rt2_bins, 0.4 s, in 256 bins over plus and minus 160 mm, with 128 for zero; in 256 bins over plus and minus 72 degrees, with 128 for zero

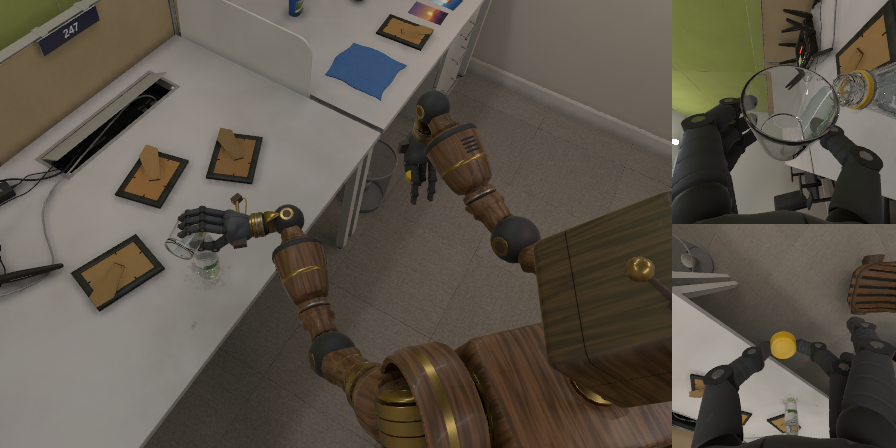R 713 -42 1035, 0 0 -100, -100 -3 0, 24, tips 0 -22 144, 23 77 146, 0 19 146, -23 77 146. L 655 531 1005, 10 99 -14, -5 -13 -99, 67, tips 0 45 145, 23 -39 146, 0 -39 146, -23 -38 147. Camera -78 470 2086, 53 -22 -82, -25 -96 9

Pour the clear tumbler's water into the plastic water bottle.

0 128 128 128 128 128 128 237 128 128 128 128 128 128 128 128 128 128 128 128 131 127 131 132 135 128 150 128 128 128 128 128 128 128 128 128 128 128 128
